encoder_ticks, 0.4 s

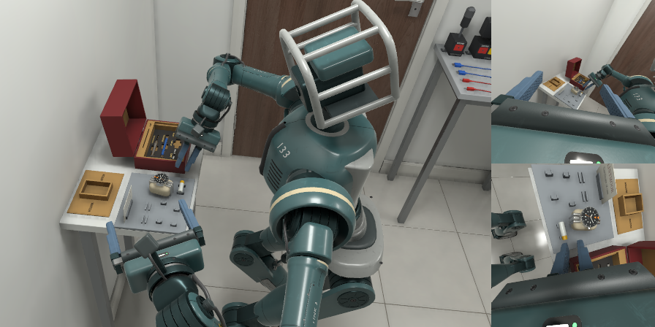R joints 77 37 -67 133 -109 87 -4, 372 -40 70, 34 36 -87, 93 3 38, 17. L joints 11 73 43 98 -39 84 -27, 351 383 347, 46 -88 -13, -88 -47 10, 110. Torso joints 252. Base. Camera 204 858 946, 0 -73 -68, -99 -9 9
2926,2469,1284,3562,810,3038,1999,17,2177,2879,2534,3168,1602,3001,1740,110,252,0,0,2048

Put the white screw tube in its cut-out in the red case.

2926,2407,1227,3611,702,3076,2090,17,2176,2878,2534,3168,1602,3001,1740,110,252,0,0,2048
